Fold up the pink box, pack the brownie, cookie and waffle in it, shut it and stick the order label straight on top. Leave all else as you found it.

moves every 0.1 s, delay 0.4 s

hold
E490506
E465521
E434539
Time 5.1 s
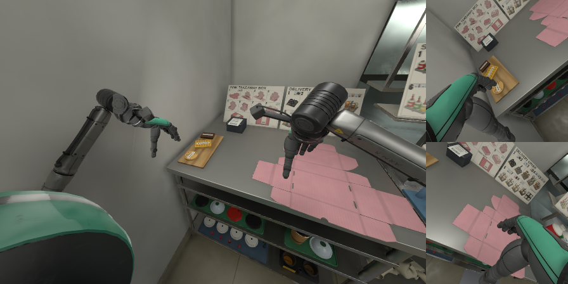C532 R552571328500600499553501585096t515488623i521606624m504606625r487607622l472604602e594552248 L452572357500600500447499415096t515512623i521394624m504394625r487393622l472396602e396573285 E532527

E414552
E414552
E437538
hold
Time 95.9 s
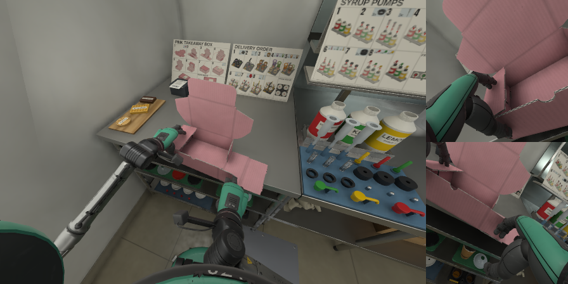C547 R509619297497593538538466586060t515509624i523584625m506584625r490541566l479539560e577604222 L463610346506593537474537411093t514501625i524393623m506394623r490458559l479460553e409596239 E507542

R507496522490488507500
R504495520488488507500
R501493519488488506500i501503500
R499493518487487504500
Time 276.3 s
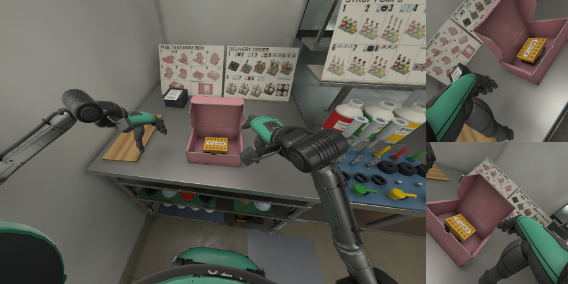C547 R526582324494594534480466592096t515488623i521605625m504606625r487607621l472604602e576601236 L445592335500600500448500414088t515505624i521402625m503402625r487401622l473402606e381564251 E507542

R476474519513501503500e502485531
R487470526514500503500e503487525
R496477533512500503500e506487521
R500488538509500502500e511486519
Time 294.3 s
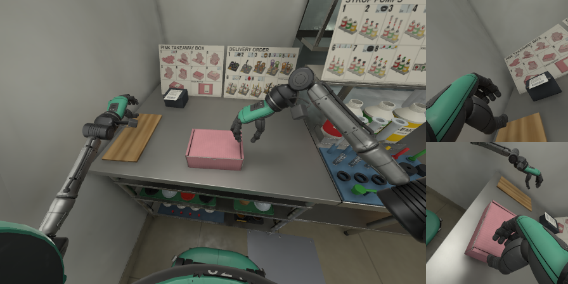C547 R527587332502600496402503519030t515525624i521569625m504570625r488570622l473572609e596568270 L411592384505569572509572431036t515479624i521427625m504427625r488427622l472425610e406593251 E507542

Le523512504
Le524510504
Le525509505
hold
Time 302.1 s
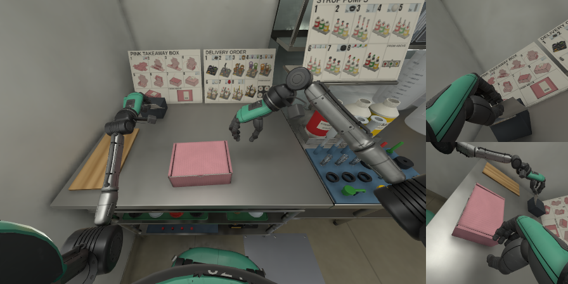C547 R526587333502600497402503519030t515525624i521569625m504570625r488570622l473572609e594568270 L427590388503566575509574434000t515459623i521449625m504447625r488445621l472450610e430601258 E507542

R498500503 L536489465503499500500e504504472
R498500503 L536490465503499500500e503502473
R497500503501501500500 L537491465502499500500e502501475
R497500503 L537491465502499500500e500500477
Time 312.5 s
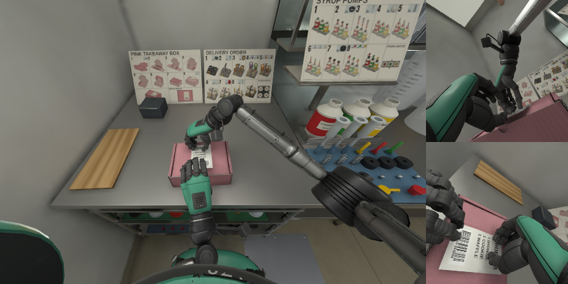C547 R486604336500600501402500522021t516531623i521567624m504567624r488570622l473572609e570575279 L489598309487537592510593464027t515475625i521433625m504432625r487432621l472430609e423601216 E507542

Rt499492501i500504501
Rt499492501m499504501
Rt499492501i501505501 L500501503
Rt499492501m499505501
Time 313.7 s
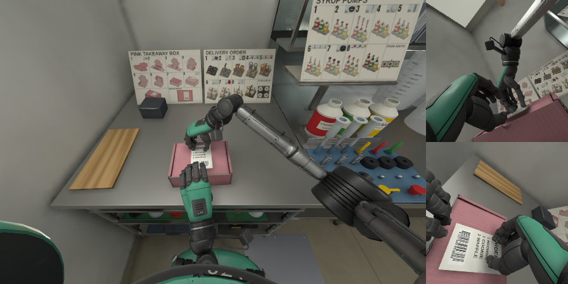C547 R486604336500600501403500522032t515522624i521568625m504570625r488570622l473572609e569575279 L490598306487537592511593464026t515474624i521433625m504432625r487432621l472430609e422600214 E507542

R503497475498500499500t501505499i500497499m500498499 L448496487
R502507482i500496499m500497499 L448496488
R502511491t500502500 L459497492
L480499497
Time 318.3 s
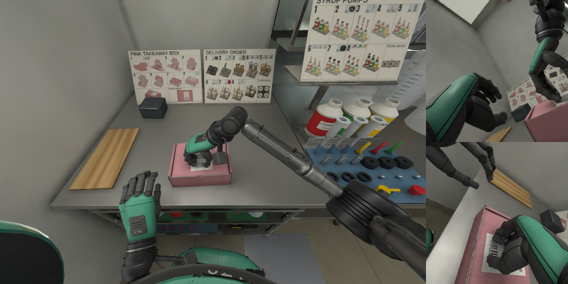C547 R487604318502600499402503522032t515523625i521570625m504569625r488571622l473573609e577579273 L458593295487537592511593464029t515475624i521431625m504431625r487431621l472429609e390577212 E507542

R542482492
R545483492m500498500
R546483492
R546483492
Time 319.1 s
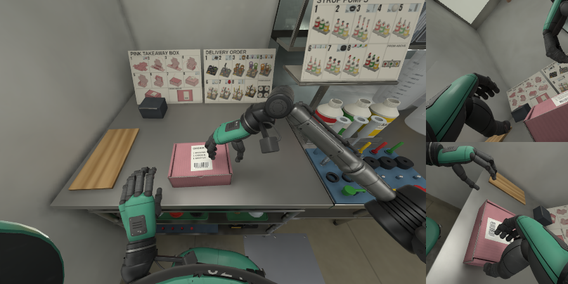C547 R511588314503600499402503522061t515509625i521585625m504584625r488585622l472587609e594574266 L458593295487537592511593464060t515491625i521416625m504416625r488416621l472414609e390577211 E507542

hold
hold
hold
hold
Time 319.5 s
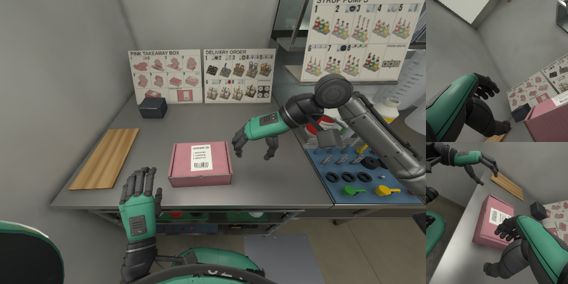C547 R529581310503600499402503522061t515509625i521585625m504584625r488585622l472587609e606569258 L458593295487537592511593464060t515491625i521416625m504416625r488416621l472414609e390577211 E507542

hold
L501499499
L500499498
hold
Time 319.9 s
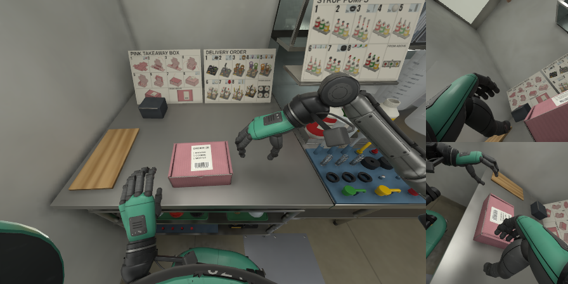C547 R530581310503600499402503522061t515509625i521585625m504584625r488585622l472587609e607569257 L458593295487537592511593464060t515491625i521416625m504416625r488416621l472414609e390577211 E507542

hold
hold
hold
hold
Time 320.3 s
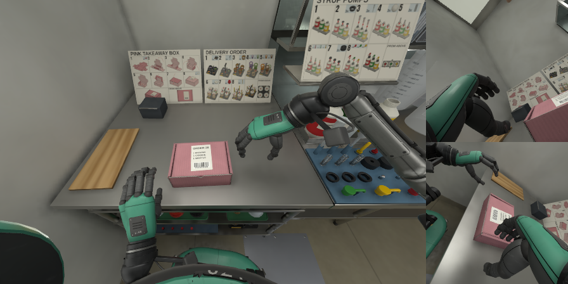C547 R530581310503600499402503522061t515509625i521585625m504584625r488585622l472587609e606569257 L458593295487537592511593464060t515491625i521416625m504416625r488416621l472414609e390577211 E507542

hold
hold
hold
hold
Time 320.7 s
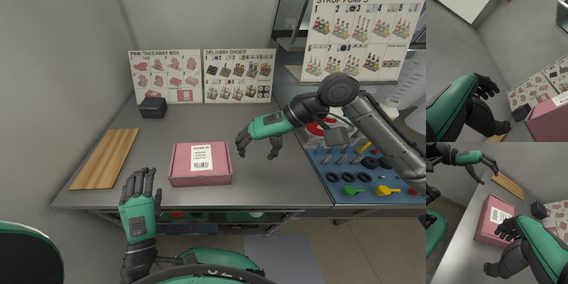C547 R530581310503600499402503522061t515509625i521585625m504584625r488585622l472587609e606569257 L458593295487537592511593464060t515491625i521416625m504416626r488416621l472414609e390576211 E507542

hold
hold
hold
hold
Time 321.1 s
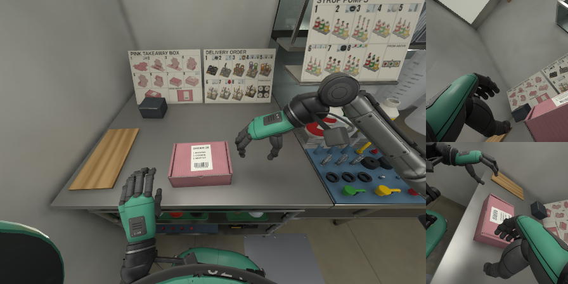C547 R530581310503600499402503522061t515509625i521585625m504584625r488585622l472587609e606569257 L458593295487537592511593464060t515491625i521416625m504416625r488416621l472414609e390576211 E507542

done
